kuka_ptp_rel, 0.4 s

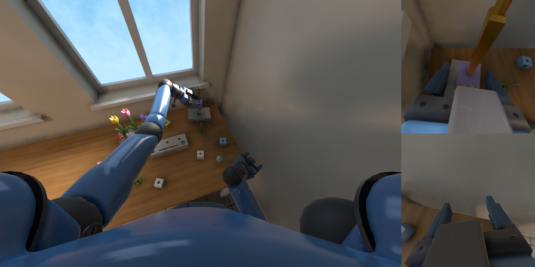R joints -29 -24 136 -55 -96 67, 363 -264 854, 51 -64 -57, -79 -62 0, 72. L joints -2 53 41 52 -87 -82, 725 13 903, 7 -80 -60, -100 -9 0, 72. Torso joints 579. Base. Head 0 56. Camera 101 0 1492, 56 0 -83, 0 -100 0

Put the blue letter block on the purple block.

R: PTP_REL {A1 -0.12, A2 0.03, A3 0.00, A4 -0.07, A5 -0.10, A6 0.03}
L: PTP_REL {A1 1.54, A2 -1.02, A3 4.09, A4 0.13, A5 -3.08, A6 1.50}
